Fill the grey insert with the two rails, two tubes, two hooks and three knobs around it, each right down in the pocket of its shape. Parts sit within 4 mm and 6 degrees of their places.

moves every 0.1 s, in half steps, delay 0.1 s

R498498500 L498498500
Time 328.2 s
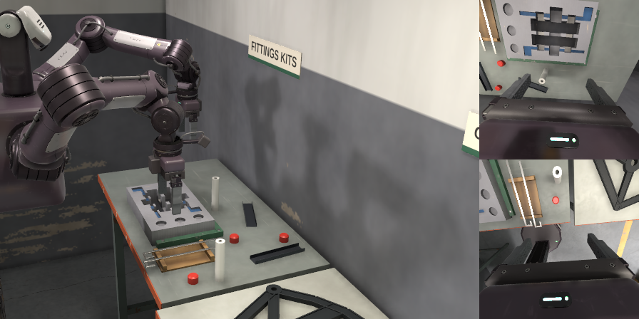C522 R460645540500600500539500408110e426561474 L460644660500600500461500592110e386564668

R498494500 L498494500
R498482500e503482504 L496484501e504486497
R496466501e503466504 L496466501e504470499
R496454501e503456504 L496452501e504460497
R496448499e501454504 L496450501e505458495
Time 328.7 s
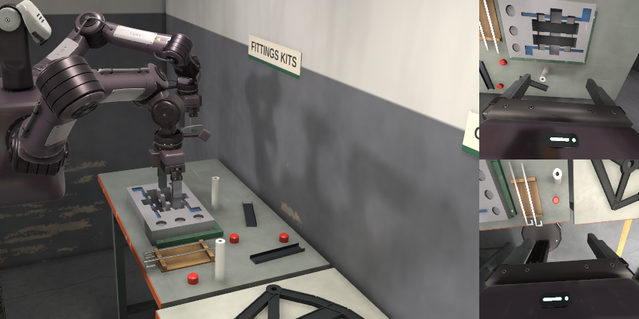C522 R460639540500600500539500408110e425555474 L460637660500600500461500592110e385558668

R498452498e501454506 L498452500e505458495
R498456500e503456506 L498456500e506460497
R498458500e505458505 L498460500e506462497
R498460500e505458505 L498462498e506462499
R496460501e505458505 L496460499e506462497
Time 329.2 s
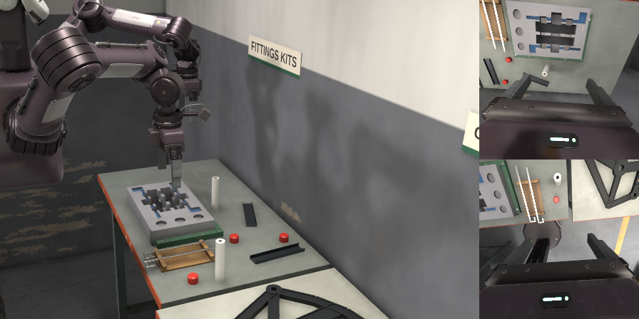C522 R461626540500600500539500408110e425544474 L461625660500600500461500592110e386546667

R496464501e505460505 L496462501e504464499
R496474501e509466505 L496474501e506470501
Re509482505
hold
hold
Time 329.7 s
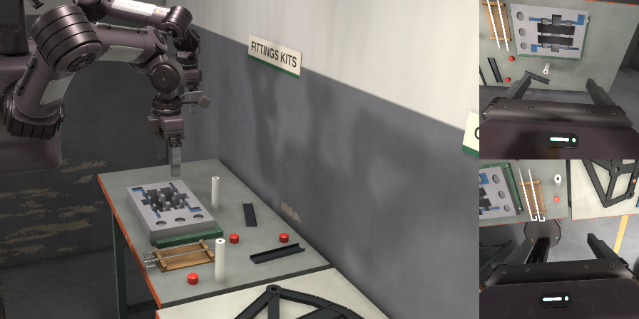C522 R460621540500600500539500408110e426537474 L460620660499600500461500592110e386540668

hold
hold
R496498499 B501499498
B507497490
B518493476
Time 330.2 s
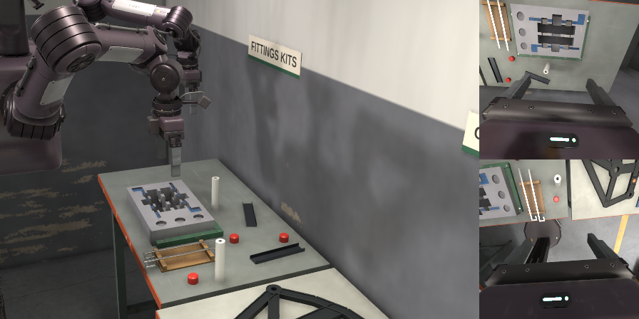C522 R460621539500600500539500408110e426537473 L461620660500600500461500592110e386540668

B528488462
B535484452
B539482447
B540482446
B536484450
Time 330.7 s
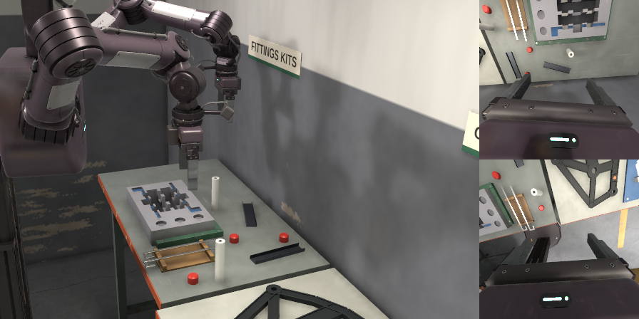C522 R475622521499600500523500403110e429537463 L496621639499600500477500597110e418540660

B529487458
B521491470
B511495485
hold
hold
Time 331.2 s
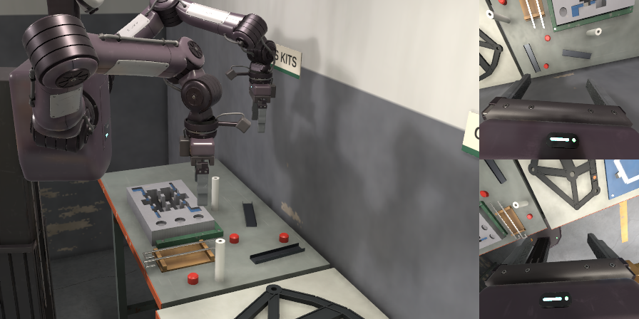C522 R482621505500600500511500401110e429538452 L516620621499600501489499599110e446540651

hold
hold
hold
hold
hold
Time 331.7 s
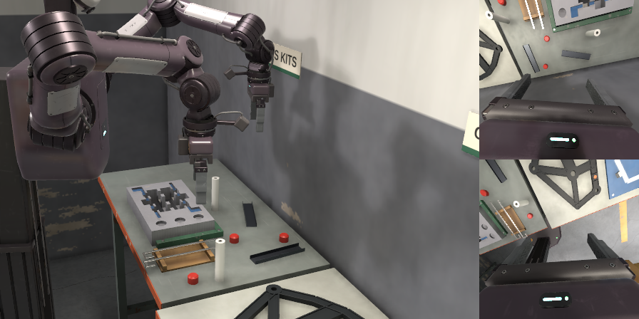C522 R481621506500600500512500401110e430537453 L515620622499600500488500599110e446540650

hold
hold
L496502501500500500460
L507518495500500500460
L518538487500502498460
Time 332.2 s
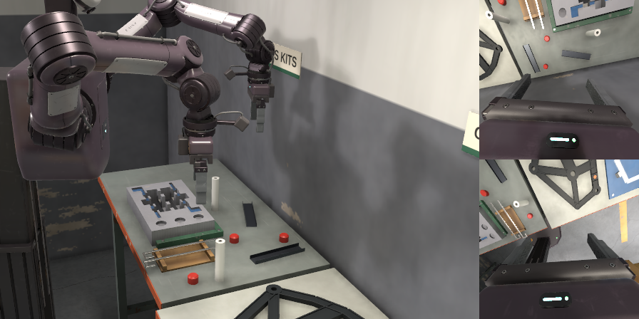C522 R481621506500600500512500401110e430537453 L516622621500600500488500599110e447541650

R500500500 L529560481497508496500
L537574476497514492500
L540580471496518490460
L540582471496520488468e539560492
L540584473498522486500e538570496
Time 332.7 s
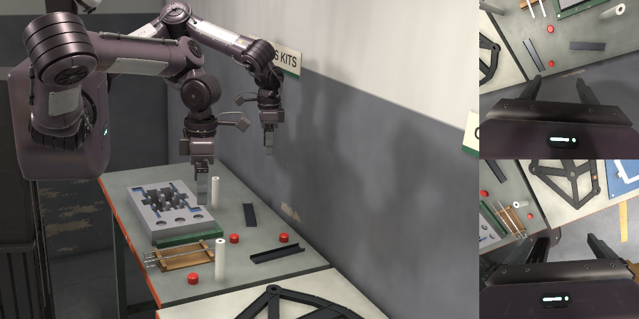C522 R481621506500600500512500401110e430537453 L526640615504600498500502600062e454549648

L539586476498522486500e533566493
L533588478498520486500
L529590481498520486500
L526590484498522486500
L520592487498522488500
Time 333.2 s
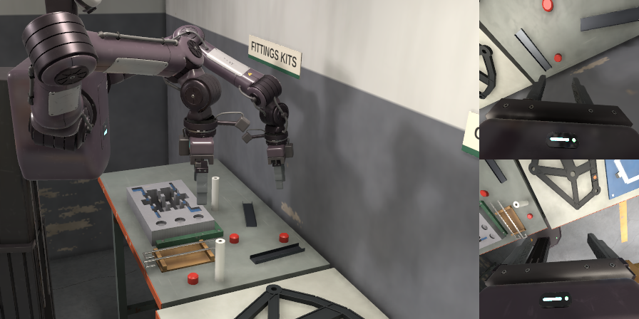C522 R481621506500600500512500401110e430537453 L536665609515599494520503598052e462566646

L515594490500520488500
L511594494500518488500
L508584497500514490500
L504572497501508492500
L500550500
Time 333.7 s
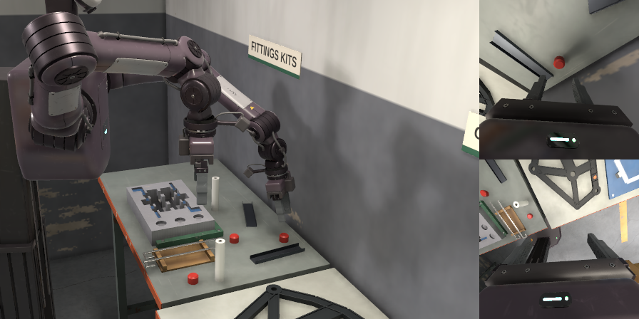C522 R481621506500600500512500401110e430537452 L540691606524597491537500593052e466584643

L498530502
L498514502e503522493
Le500516498
hold
hold
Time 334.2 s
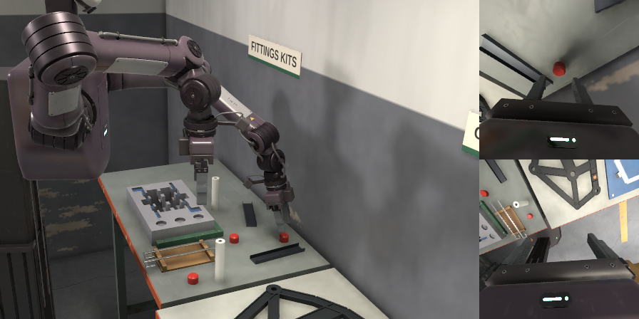C522 R481621506500600500512500401110e430537452 L540696606524597491537499593052e466589642

hold
hold
L496496503
hold
L496496503
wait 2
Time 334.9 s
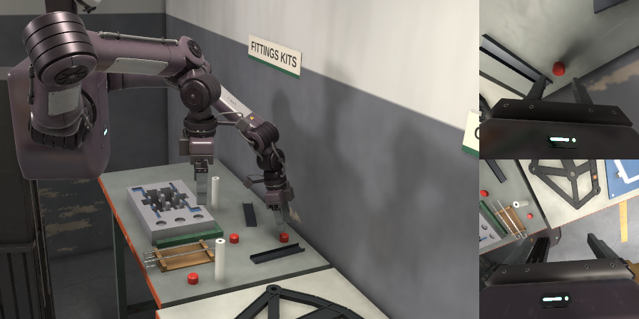C522 R481621506500600500512500401110e430537452 L540696606524597491537499593052e466588643

hold
L500512498
L500526498498502500500
L498532498
L498530500500500500469
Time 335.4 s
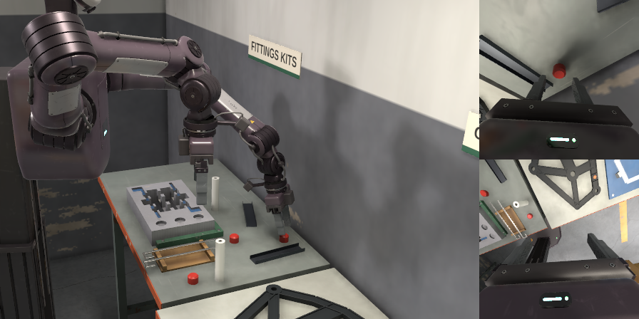C522 R481621506500600500512500401110e430537452 L540700606524597490538500593052e466592641

L498524500
L498514500
L496506501
hold
hold
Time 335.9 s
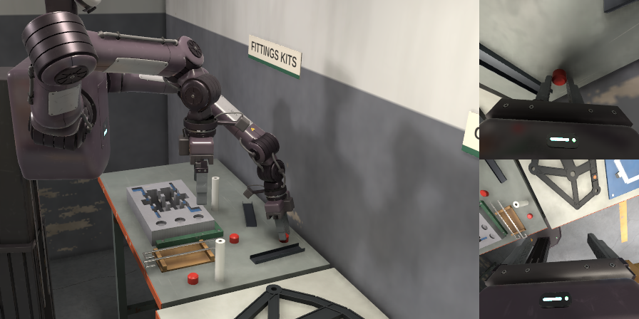C522 R481621506500600500512500401110e430537452 L540704605524597490537500593029e467595640

hold
L493476505
L483456509
L458450527e486454553
L424458543e470448578
L407466551e454462591
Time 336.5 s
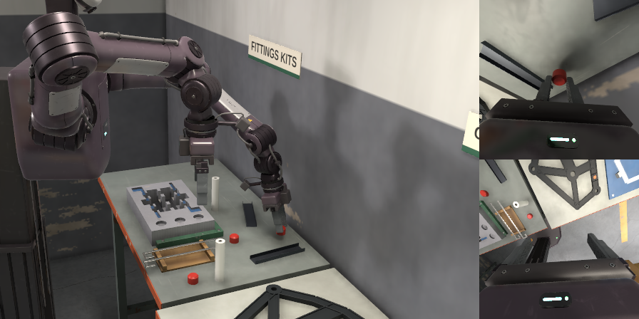C522 R481621506500600500512500401110e429538452 L534696609524597491537500593029e462585652

L403472552e444482590
L400476543e437492585
L398478533e434506578
L395478517
L391478505
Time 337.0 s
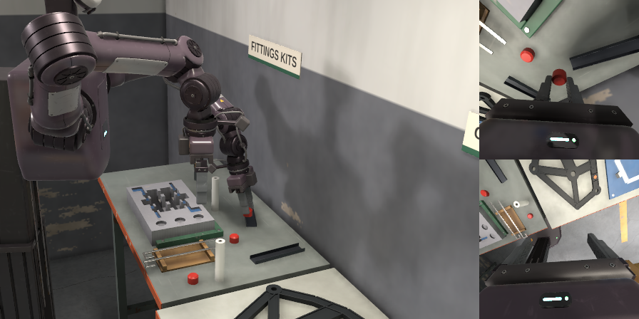C522 R481621507500600500512500401110e430537453 L506689620524597490537500593029e444583675

L392478493
L392482485
L402490481e467496520
L414500483
L446514491
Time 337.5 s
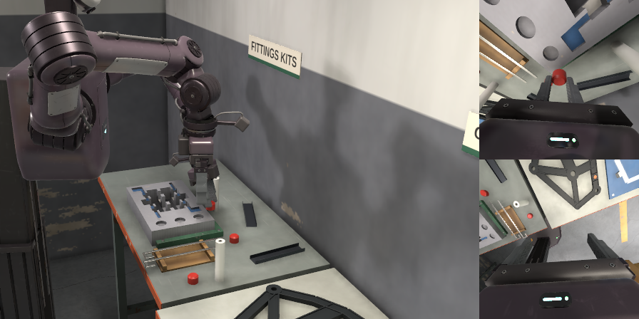C522 R481621506500600500512500401110e430538453 L478685617524596490537500593029e432582684

L477524496
L494518499e500518500
Le498510500
hold
hold
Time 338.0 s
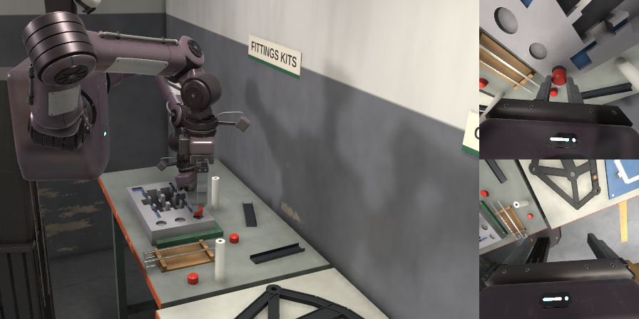C522 R481621507500600500511500401110e430538453 L473688617524597490537500593029e431585684

hold
hold
hold
L500500498
hold
hold
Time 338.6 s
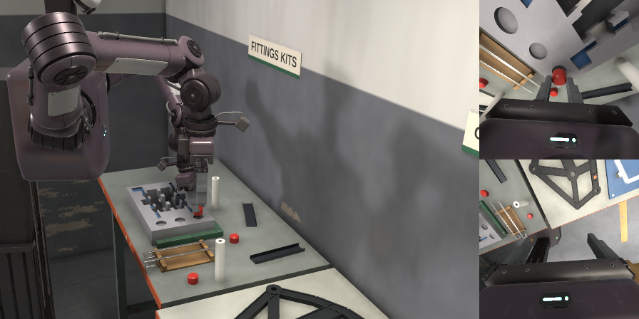C522 R481621507500600500512500401110e430538453 L473688616524597490537500593029e431585684

hold
L498508500
L498516500
L498518500
L498516498
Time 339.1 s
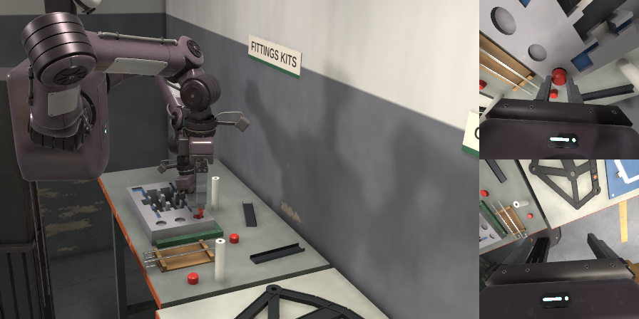C522 R481621506500600500512500401110e430538453 L473691616524597490537500593029e432586684

L498514498
L498510500500500500510
L498504500500500500508
hold
hold
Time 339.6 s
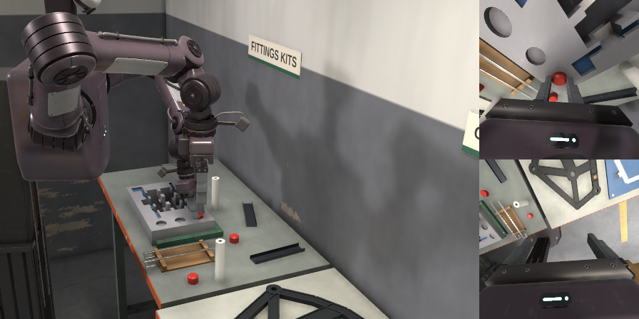C522 R481621506500600500512500401110e430538453 L473694616524597490537500593029e433588683

hold
hold
L500498500
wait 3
L498478500
L503460504500502500518
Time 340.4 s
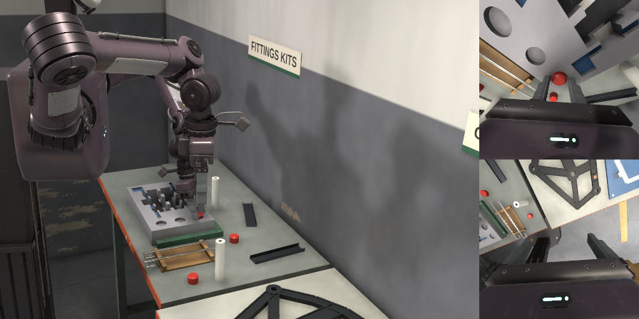C522 R481621506500600500512500401110e430538453 L473693616524597490537500593037e432587684

L523466519504512501500
L547484537509526503500e510480496
L558500543513540506500e520482487
L558510543515550508500e531490481
L556514544515554508500e531504481
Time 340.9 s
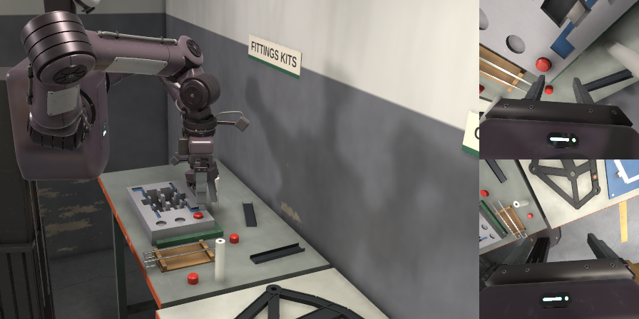C522 R481621506500600500511500401110e430537453 L482688623520598492554496584055e433583683

L554516544513556508500
L549518543511556508500
L551516542511556508500
L553516542511556508500
L553516542509554509500
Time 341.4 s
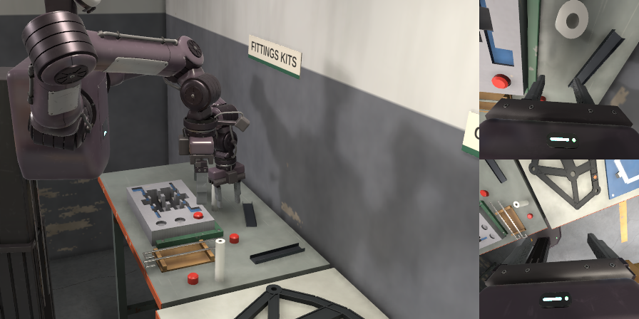C522 R481621507500600500512500401110e430537453 L499693636507600497592495539055e445583674

L553518542508546509500
Re505500503 L551516540505536507500e538520459
L537512530503522504500
L524508521
L510502511
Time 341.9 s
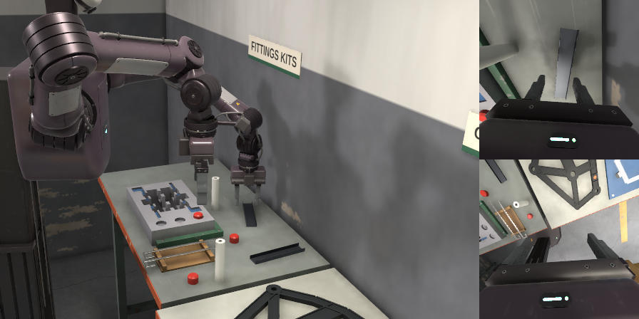C522 R482621506500600500512500401110e430537452 L513698646500600500600500507055e454586665

hold
hold
hold
L498512502
L498526502
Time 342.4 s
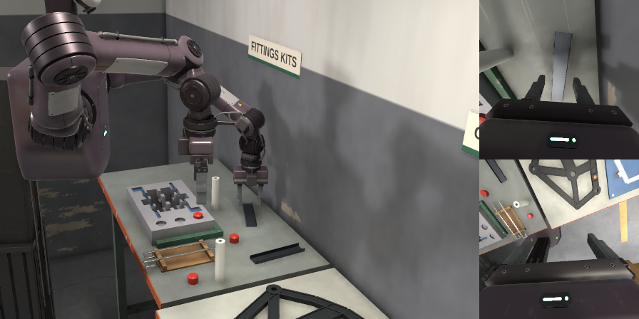C522 R481621506500600500512500401110e430537452 L514698647500600500600500507055e454587665

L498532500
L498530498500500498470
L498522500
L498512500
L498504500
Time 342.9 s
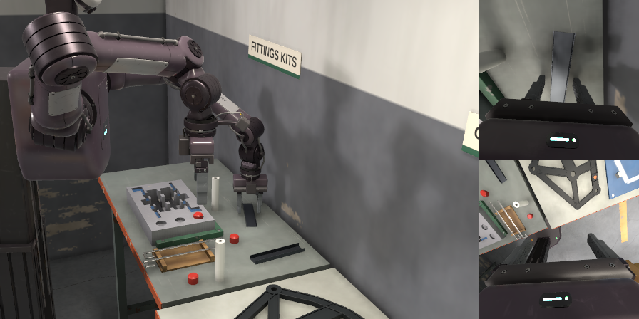C522 R481621506500600500512500401110e430537453 L514706647501600500600499507055e455591663

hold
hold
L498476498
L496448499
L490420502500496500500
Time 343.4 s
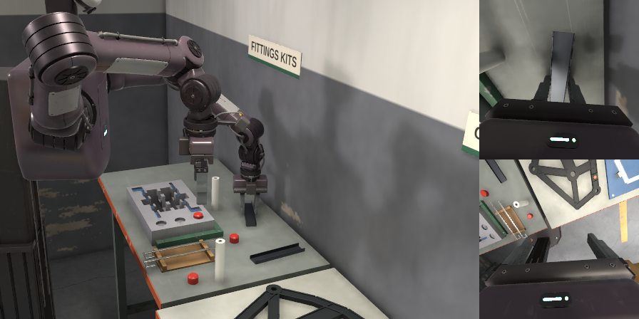C522 R481621506500600500512500401110e430537452 L514703647501600500600499507034e454589665

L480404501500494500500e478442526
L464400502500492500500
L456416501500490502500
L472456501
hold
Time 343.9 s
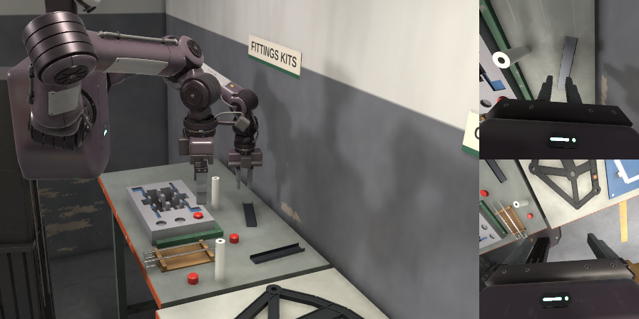C522 R481621506500600500511500401110e430537452 L506680647501600501599499514025e445576674

hold
L510522498500502500530
L520544499500504500500
L526562500500508500500
L530570497500510500500
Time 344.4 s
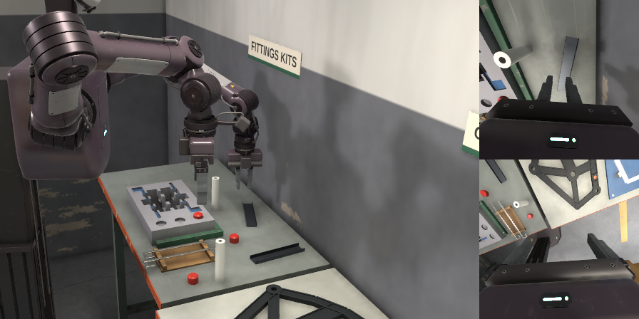C522 R481621506500600500512500401110e430537453 L510686647500600500599500512030e450581670

L520560499
L508538499500502498500
L500516500500502498500
hold
hold
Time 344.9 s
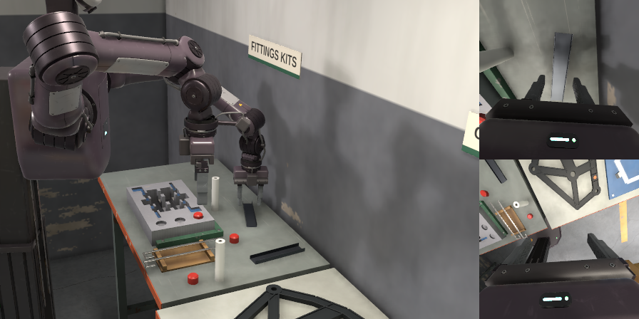C522 R481621506500600500512500401110e430537452 L514698647500600500600500507055e453587666

hold
L500512500
L500526500
L498530498
L500528500500500500470
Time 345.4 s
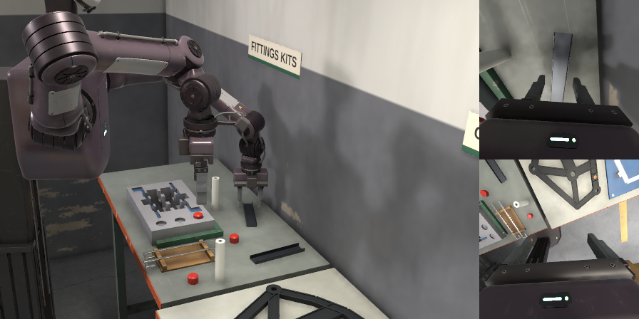C522 R481621506500600500512500401110e430537452 L514702647500600500600500507055e454590664

L498522500
L496512501
L496506499
hold
L500498500
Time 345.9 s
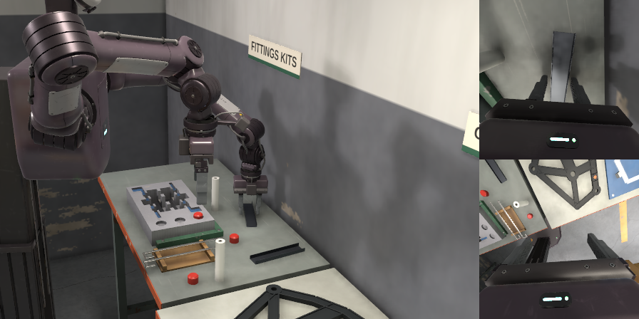C522 R481621506500600500512500401110e430537452 L514707647500600500600500507038e455592663

hold
hold
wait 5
L496496501
hold
hold
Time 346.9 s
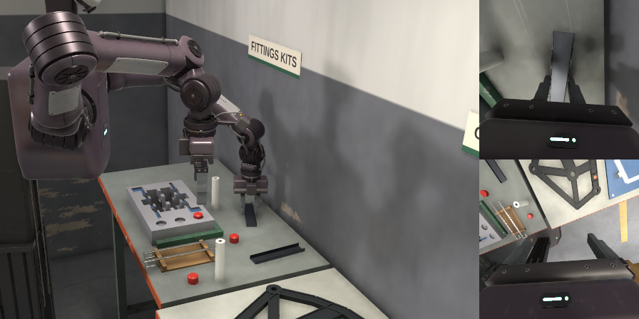C522 R481621506500600500512500401110e430537452 L514706647500600500600500507033e455592663

hold
L498474498e500482500
L496448499e497466509
L490420500500496500500e487454520
L478404502500494500500e475446530
L464398502500490500500
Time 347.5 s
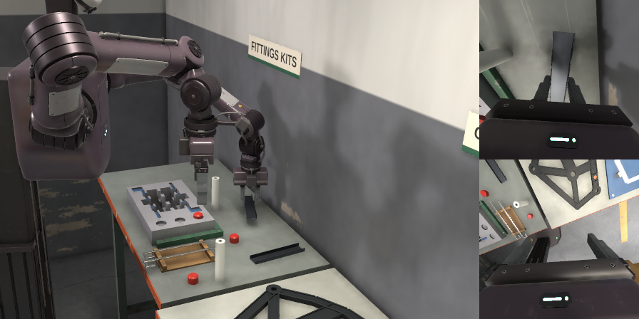C522 R481621506500600500512500401110e430537452 L513696647500600500600500508033e453585666

L446406503500488502500
L430422503500488502500
L414438504500486500500
L401456504500486500500
L393470503498486502500e422500545
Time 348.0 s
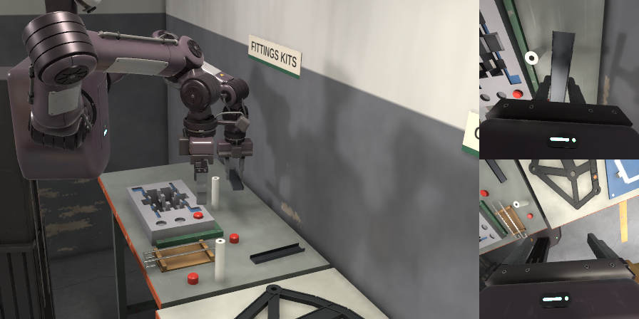C522 R481621506500600500512500401110e430537452 L497673648501600501598499519033e437574680

L391482503498486502500e423504537
L391490503500486500500
L391502503500486500500
L393514503500488502500
L401536502500488502500
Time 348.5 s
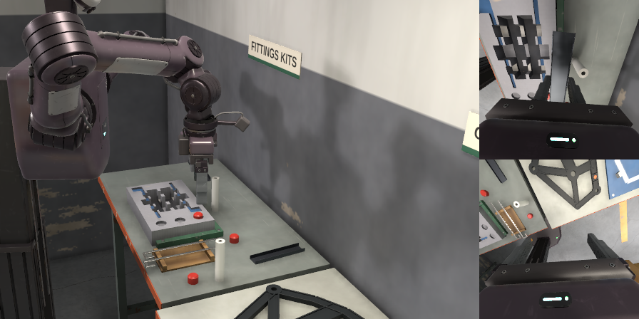C522 R481621507500600500512500401110e430537453 L465669649501600500594499533033e407580692

L415558502500488502500
L443572501500492500500
L468576501500496500500
L486560500e508512499
L496536499e508512497
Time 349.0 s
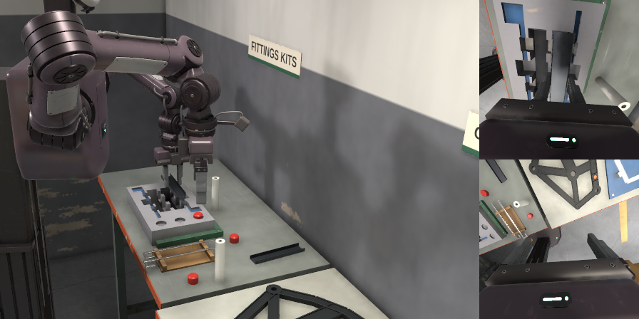C522 R481621507500600500511500401110e430537453 L448687649500600500592500540033e399586693

L498516498
hold
hold
hold
hold
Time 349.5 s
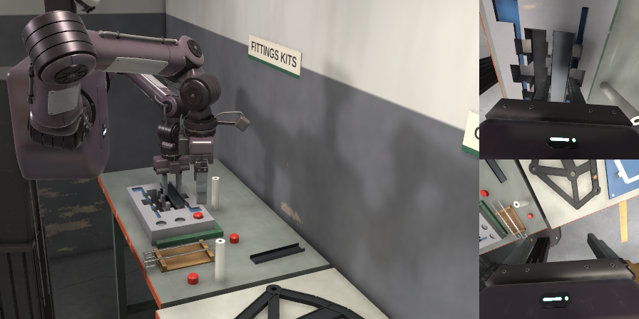C522 R481621507500600500512500401110e430537453 L448690649500600500592500540033e400587693

hold
hold
L500498498
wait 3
L498512500
L498524498
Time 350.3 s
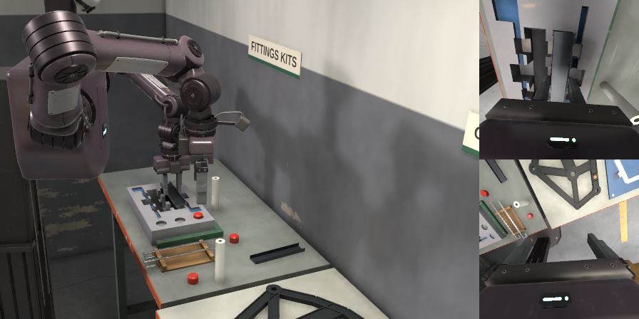C522 R481621507500600500512500401110e430537453 L449691649500600500592500540033e401587693

L498532498
L500536500
L500538500
L498538498
L498530498
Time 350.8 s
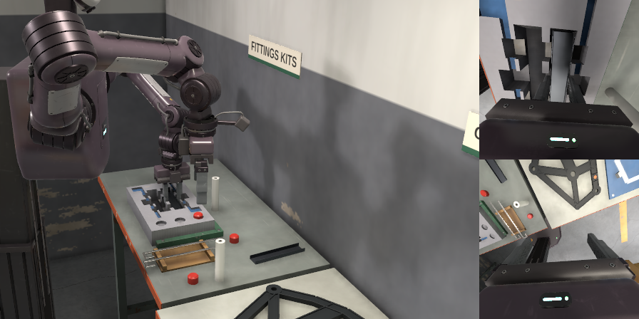C522 R481621507500600500512500401110e430537453 L449701649500600500592500540033e406589692

L498520500500500498510
L498510498500500498505
hold
hold
hold
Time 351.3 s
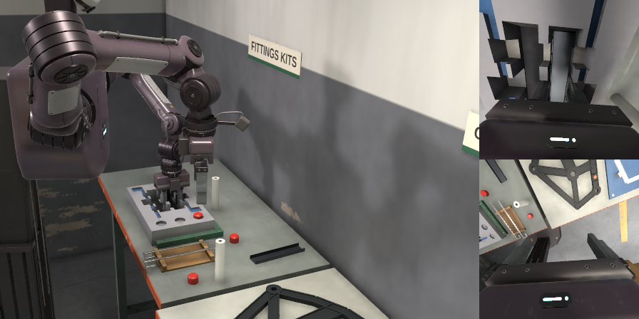C522 R481621507500600500512500401110e430537453 L449705649500600500592500540042e407590692

hold
hold
hold
L498478500
L498454500
L498442498
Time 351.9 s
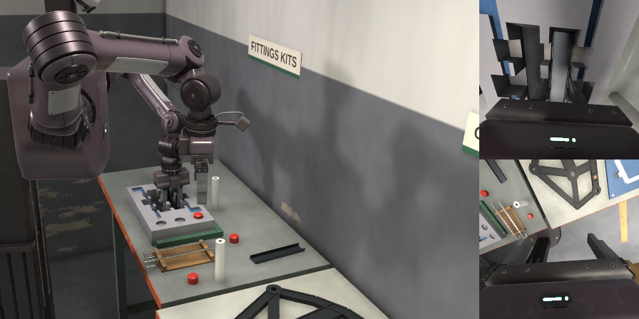C522 R481621507500600500512500401110e430537453 L449702649500600500592500540038e406590692

L500438498500500500513
L515434492
L536436484
L563458474
L585484464
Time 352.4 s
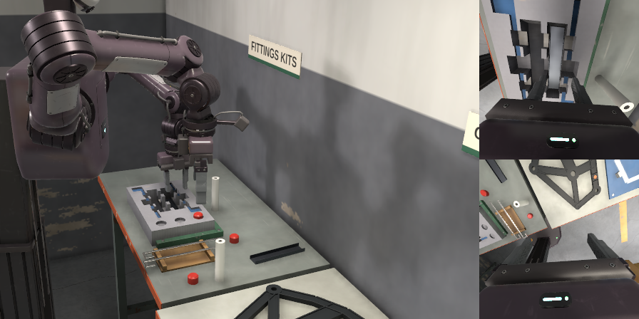C522 R481621507500600500512500401110e430537453 L454685647501600500592499540052e403587693

L594502456
L591510451
L586512444
L579512437500502500500
L569514428
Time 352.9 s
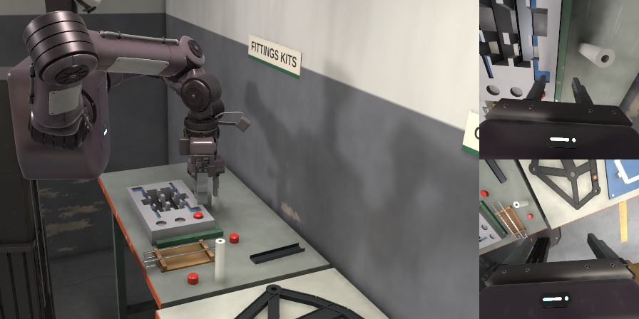C522 R481621507500600500512500401110e430537453 L480687634500600500592500540051e431587684

L564514421
L557514416e577512427
L549514413e569512424
L542518418e557518426
L535522429e546518432
